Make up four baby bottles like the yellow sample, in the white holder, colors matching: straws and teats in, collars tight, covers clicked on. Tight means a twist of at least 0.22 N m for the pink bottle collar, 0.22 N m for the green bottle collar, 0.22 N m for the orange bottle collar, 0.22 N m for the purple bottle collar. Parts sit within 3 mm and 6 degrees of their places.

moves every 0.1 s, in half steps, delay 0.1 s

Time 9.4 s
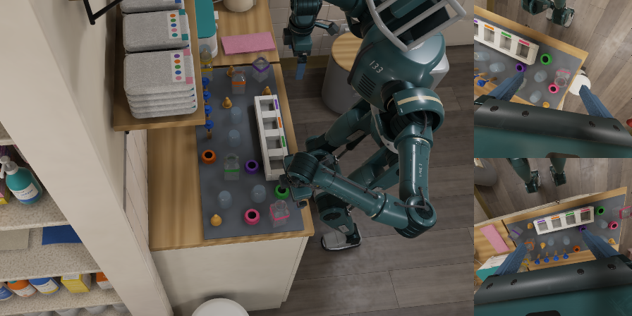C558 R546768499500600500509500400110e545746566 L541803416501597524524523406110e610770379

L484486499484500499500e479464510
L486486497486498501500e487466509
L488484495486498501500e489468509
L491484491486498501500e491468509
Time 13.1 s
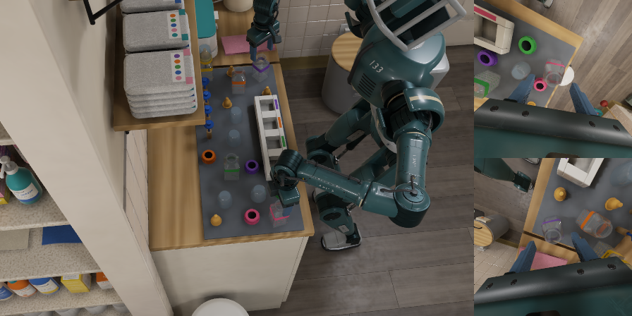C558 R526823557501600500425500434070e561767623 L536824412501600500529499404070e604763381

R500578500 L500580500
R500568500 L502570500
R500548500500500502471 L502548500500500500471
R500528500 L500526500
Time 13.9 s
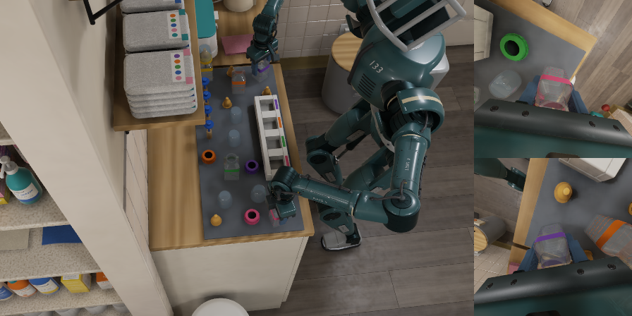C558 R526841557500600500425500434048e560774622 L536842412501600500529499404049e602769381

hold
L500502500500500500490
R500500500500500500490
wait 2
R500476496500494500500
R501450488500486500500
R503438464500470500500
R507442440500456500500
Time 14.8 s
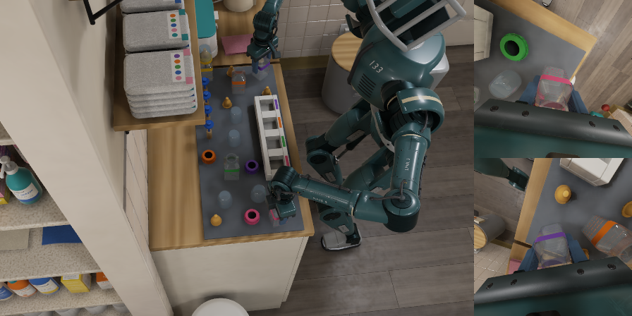C558 R526834555500600500430500429048e559771621 L536842412501600500529499404049e602769381

R509456424500446498500
R510468415500440500500e456476436
R510480411500438500500
R510488411500440500500
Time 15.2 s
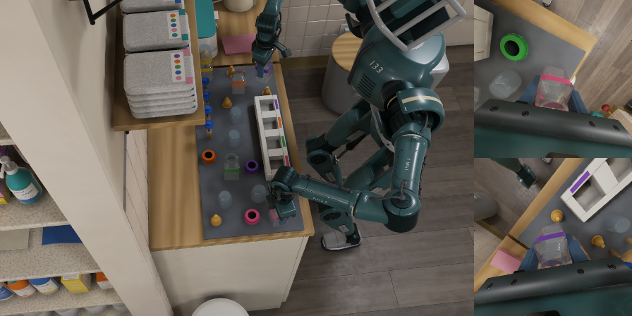C558 R528825538500600500465500406048e550766607 L536842412502600500529499404049e602769381

R508494412500446500500
R507500418498454500500
R508508436498466500500
R506512454498478500500
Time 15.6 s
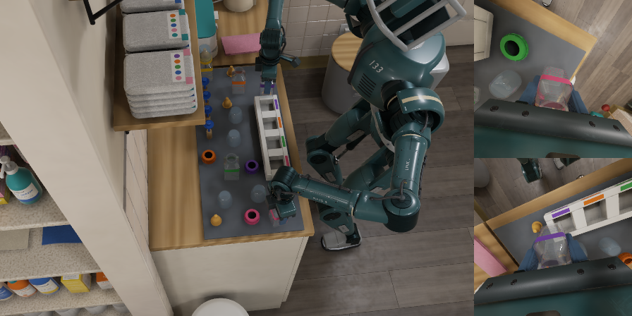C558 R530824520501600500502500400048e543766592 L536842412501600500529499404049e602769381

R502508476
R501502492500498502500
hold
R500500500500500500500
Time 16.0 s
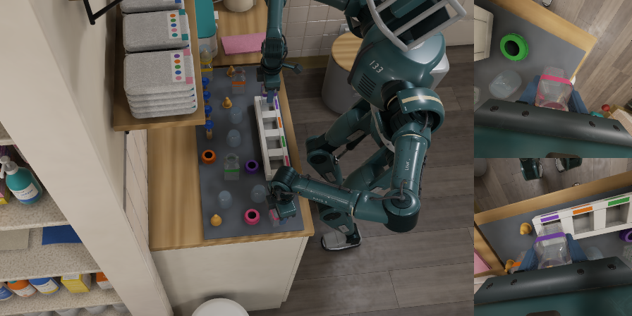C558 R531826515500600500509500400048e542767589 L536842412501600500529499404049e602769381

R498502500
R498514502
R498526502
R498538500500500498500
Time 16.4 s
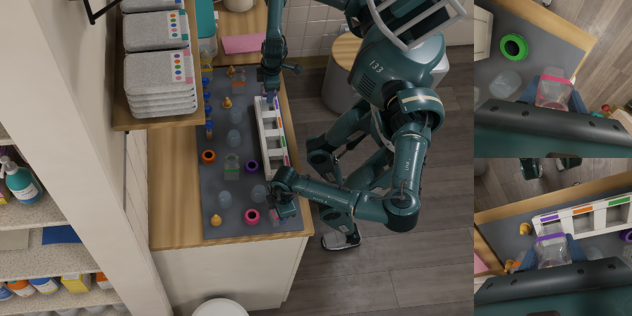C558 R531828516500600500509500400048e542769590 L536842412501600500529499404049e602769381

R498542500e497516494
R500538500e498512498
R500528500
R500516500
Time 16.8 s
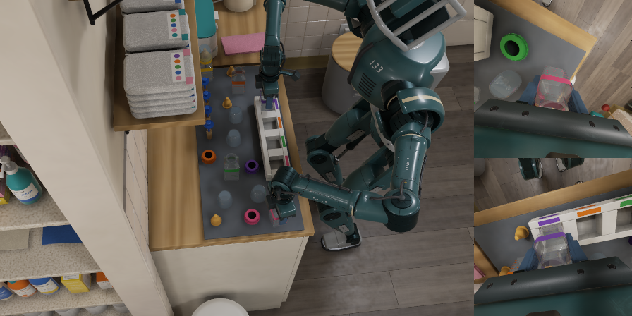C558 R530836516501600500509500400048e541772589 L536842412501600500529499404049e602769381

R500506500
hold
hold
R500498500500500500518 L500476504500502500500
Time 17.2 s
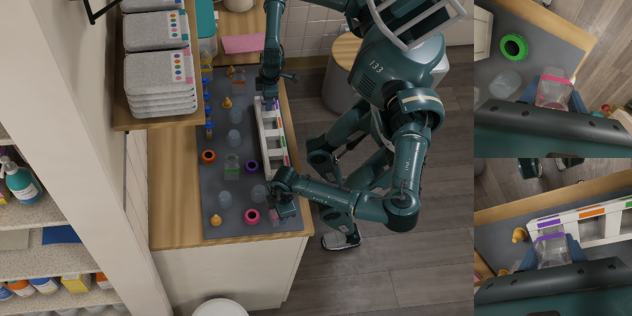C558 R530837516501600500509500400048e541772589 L536842412501600500529499404049e602769381

R500496500 L501450514500504500500
R500494500 L500440542500506500500
R500490500500500500511 L502448570500508500500
R500474500 L500462586500510500500e460472521
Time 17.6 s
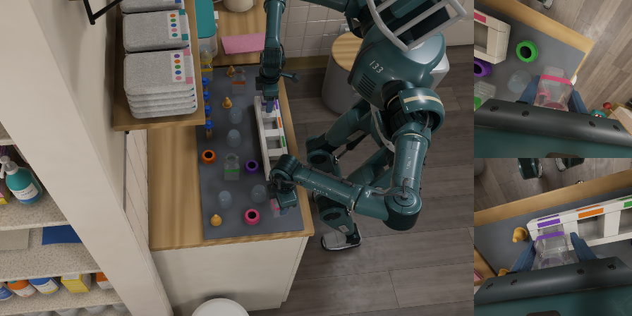C558 R530836516501600500509500400070e541772589 L537831420501600500525499403049e600765382

R500454500 L502474593500512500500e454468526
R500438500 L503484597500512500500e447472531
R496432504 L503490597502512500500e445478535
R480430520500502500500 L502496593502510498500e444478539
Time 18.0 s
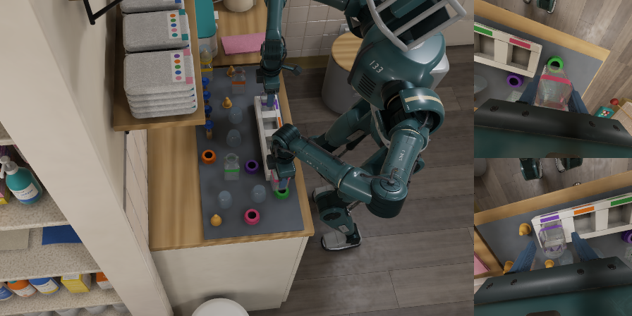C558 R530824516501600500509500400070e542766590 L537827441501600499517499401049e590759388

R460438539 L500498586502510500500
R443466559500504500500 L500500570500508500500
R429492572500504500500 L501500552
R427512576502504500500 L501500528
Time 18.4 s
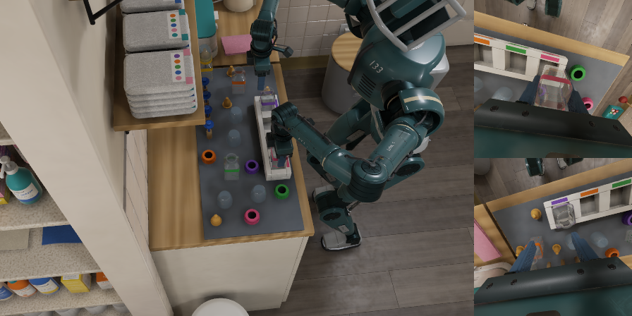C558 R519815528501600499507499400070e545764598 L537827457502600499511499401049e580756396

R429520570502504500500 L501500510
R443520557
R458518542500502500500
R476512524
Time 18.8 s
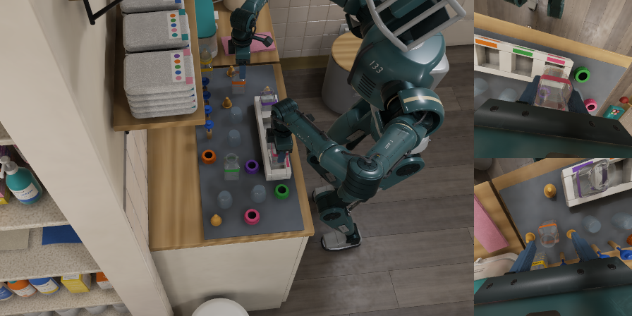C558 R506820540501600500505500400070e547767603 L538827458502600500511499401049e579756397

hold
hold
hold
R504522500500504502500e502502504 L498514500500502500500
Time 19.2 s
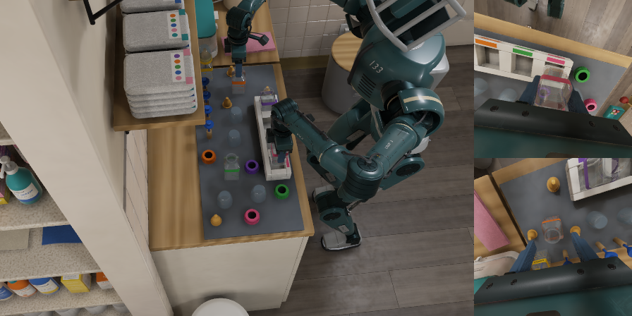C558 R505820541501600500504500400070e547767603 L538827458502600500511499401049e579756397

R506548501500508502500 L498528500500502502500
R504572500500506502500 L498538500
R500580500 L500542500
R500568500 L500538500
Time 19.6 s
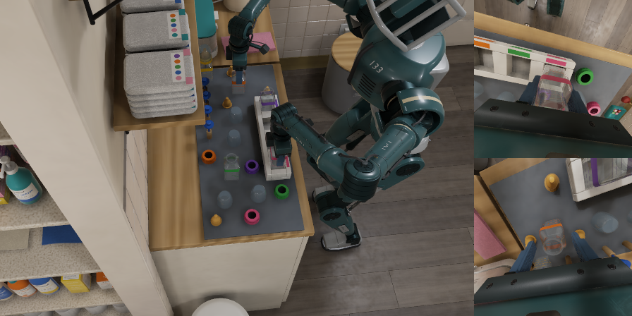C558 R506834541500600500501500400070e547773604 L537834458501600500511500401049e577759397

R500548500500500500471 L500530500
R500526498 L500516500
R500512500
R500504500
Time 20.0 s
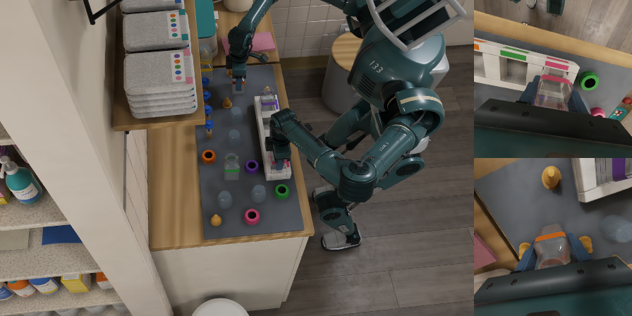C558 R506841541500600500501500400049e547776603 L537838458501600500510500401049e577761397

hold
hold
R500472498 L500500500500500500518
R502442496500500500490 L500498500
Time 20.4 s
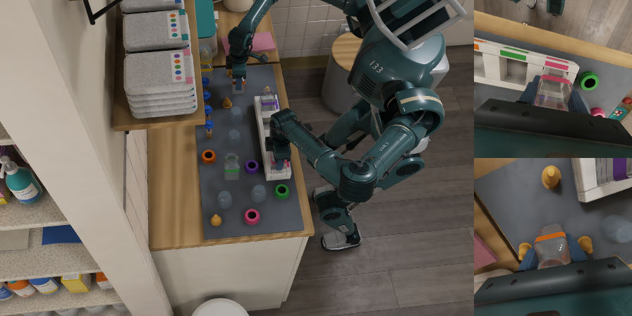C558 R506839541500600500501500400048e547775603 L537838458501600500511500401052e577761397

R509418487500498500500 L500494500
R516410475e499454488 L500488500500500500509e504488498
R524410460500498500500e496450478 L500472500e506482501
R529416450500496500500 L500456500e510480497
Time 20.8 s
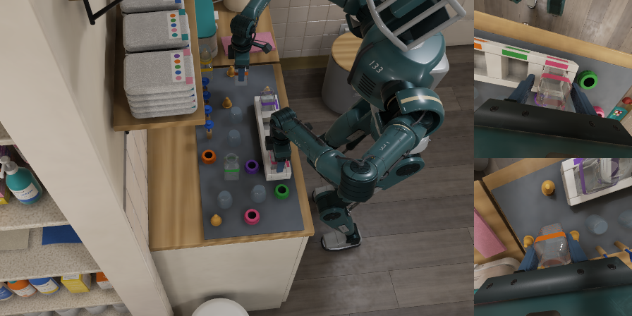C558 R509820536500600500502500400048e546766601 L537835458501600500510500401070e577759397

R535428441 L500440502e512476497
R540436433500498500500 L494432499e512474499
R545448426500496500500 L466438495500502500500e499478510
R547462422 L435450490500506500500e484486521
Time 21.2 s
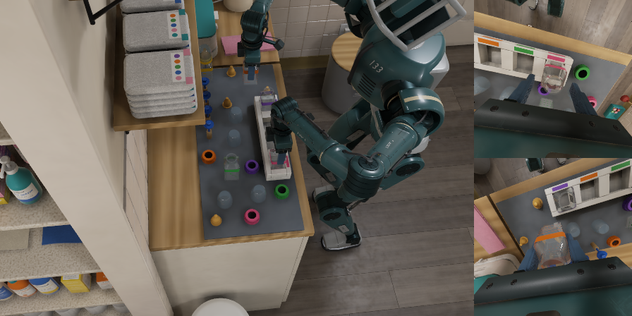C558 R518806522499600500505500400048e544758591 L534822457501600500510500401070e579754397

R548482416500498500500 L407468486500506500500e467494533
R548500416500496500500 L395488485500506500500e456504540
R545526422 L393500484500506500500e452510546
R538552433 L399508485500506500500e454516548
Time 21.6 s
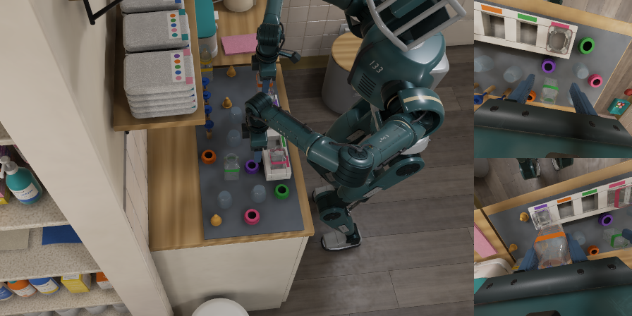C558 R528806504499600501507501400048e542756577 L513818454501600500505500400070e570754406

R529572450500498500500 L417516487500506502500e460516543
R519580470500496500500 L441520491e471516532
R511572485 L468514495e484512517
R505554494 L490508499
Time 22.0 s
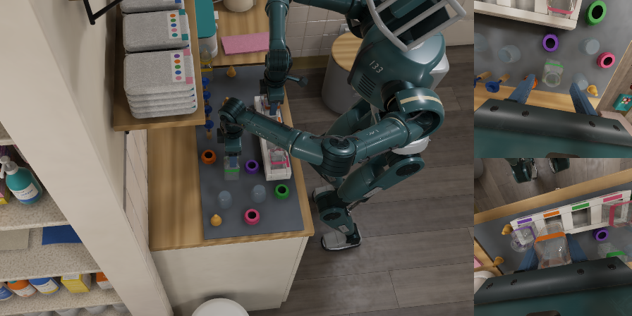C558 R532822496499600501509501400048e540763570 L500821452501600500503500400070e564758413

R500528496
hold
R500500500
R500500502
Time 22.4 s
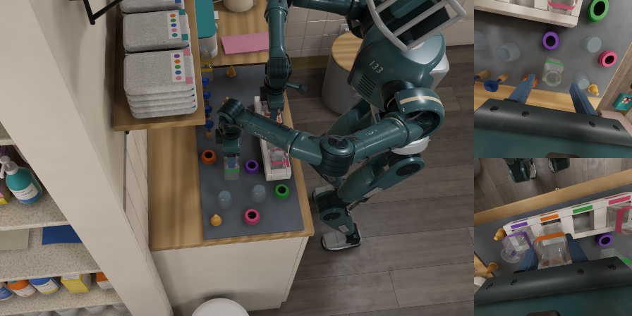C558 R532826496499600501509501400048e539765570 L500821453501600500503500400070e564758413

R500502502 L500502500
R500512502 L500524500500498500500
R500524502498498498500 L502550500
R500536500 L502570500498498500500
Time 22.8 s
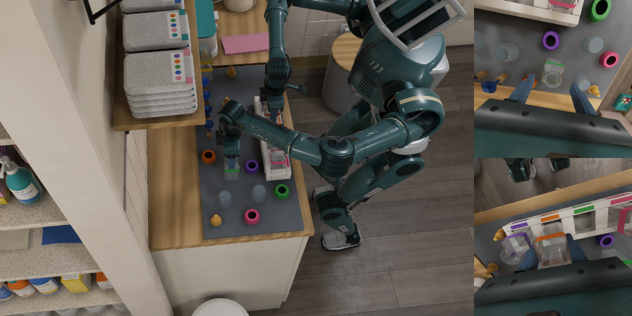C558 R532828496500600500509500400048e539766571 L500827453501600500504500400070e563760412

R500542500 L500578500
R500538500 L500568500
R500530500 L500550500500500500471e494518503
R500516500 L500528502
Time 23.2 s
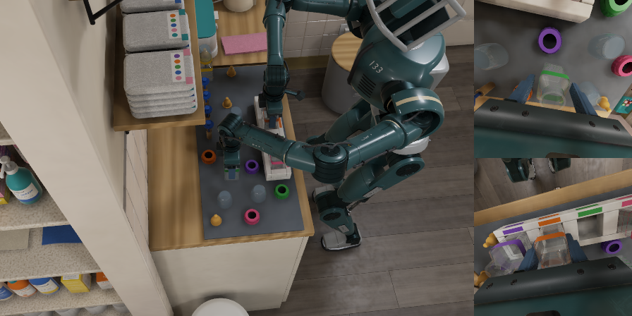C558 R532836496500600500509500400048e538771570 L500841453501600499504499400065e562766413

L500512502
hold
R500500500
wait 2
R500498500500500500518 L500502498500500500490
